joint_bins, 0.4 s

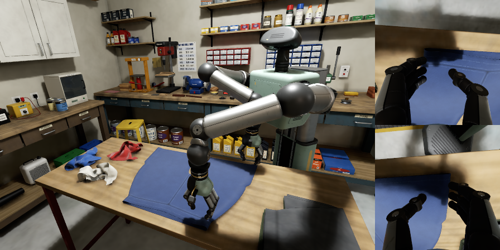R joints 109 -10 -106 124 -64 5 86, 260 76 901, -1 0 -100, -73 69 1, 45, tips 0 -32 145, 23 30 146, 0 30 146, -23 30 146. L joints 108 31 -127 76 -66 22 -90, 628 288 905, 0 -1 -100, 72 -70 0, 45, tips 0 32 145, 23 -30 147, 0 -30 147, -23 -30 147. Torso joints 717. Base. Camera 830 807 1463, -29 -88 -37, -94 33 -5

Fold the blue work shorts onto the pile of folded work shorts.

121 122 115 123 135 117 126 91 128 128 128 128 128 128 128 128 128 128 128 128 114 129 136 121 129 119 124 91 128 128 128 128 128 128 128 128 128 128 128 128 128 128 128 128
